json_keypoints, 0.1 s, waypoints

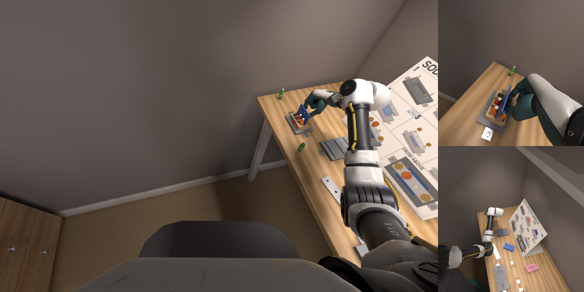R 584 -341 66, 4 25 -97, 96 25 10, 3, tips 14 34 124, 16 60 125, 7 43 72, -10 41 64, -22 39 58. Base. Camera 65 -4 615, 55 1 -84, 1 -100 0
{"arm": {"points": [579.9, -371.6, 181.9, 573.1, -344.2, 64.7, 595.2, -338.5, 67.0], "thumb": [14.5, 33.7, 124.3], "index": [15.6, 60.0, 125.2], "middle": [6.7, 43.3, 72.5], "ring": [-9.8, 41.1, 63.9], "little": [-21.8, 39.3, 58.1]}, "base": [0.0, 0.0, 0.000]}

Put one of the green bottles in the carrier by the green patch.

{"arm": {"points": [575.0, -380.1, 218.3, 565.3, -351.8, 101.2, 592.6, -344.8, 104.1], "thumb": [15.5, 29.6, 124.3], "index": [15.5, 63.1, 125.2], "middle": [6.7, 43.4, 72.4], "ring": [-9.8, 40.0, 65.5], "little": [-21.6, 39.4, 57.8]}, "base": [0.3, 0.1, 0.000]}
